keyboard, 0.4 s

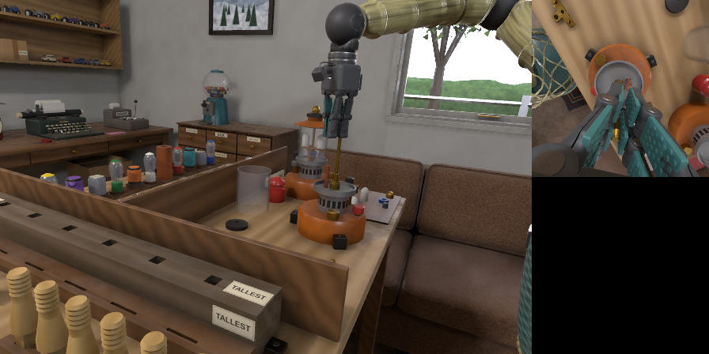R 170 105 826, 1 100 0, -37 1 93, 7. Camera 358, 1 27 96, 100 -5 0

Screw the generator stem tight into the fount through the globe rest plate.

> d1 w12 e49 x7
